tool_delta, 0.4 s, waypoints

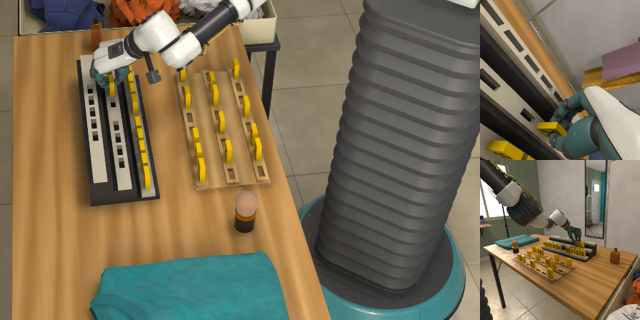R -233 1234 1466, -10 92 37, -98 -3 -19, 9, tips 14 33 124, 24 56 125, 7 57 125, -10 43 56, -22 42 51. Base. Camera 1322, 4 71 70, 100 -6 0

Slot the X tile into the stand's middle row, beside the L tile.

R497500493500500500509t500496500i500507500m500507500r500498503l501498503 B500500500
